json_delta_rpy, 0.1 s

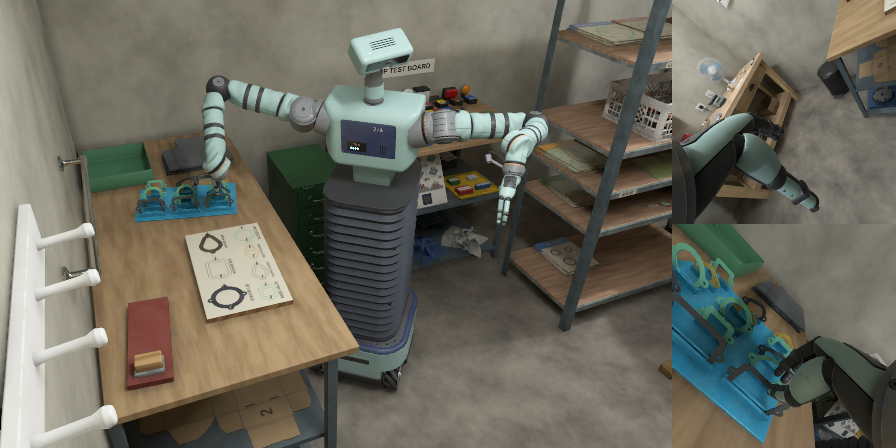R 233 -516 89, -11 -5 -99, -89 -44 12, 12, tips 13 27 104, 18 51 105, 3 52 105. L 322 458 224, 0 0 -100, -100 0 0, 81, tips 13 10 103, 18 -89 104, 3 -89 105. Base. Camera 1857 388 1126, -81 -23 -54, -28 96 1

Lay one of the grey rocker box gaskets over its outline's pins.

{"right": {"position": {"x": -0.1, "y": -0.5, "z": -3.2}, "grip": 0.05, "thumb": {"thumb_x": 0.0, "thumb_y": 2.0, "thumb_z": -0.4}, "index": {"index_x": 0.0, "index_y": -1.6, "index_z": 0.5}, "middle": {"middle_x": 0.0, "middle_y": -1.6, "middle_z": 0.0}}}
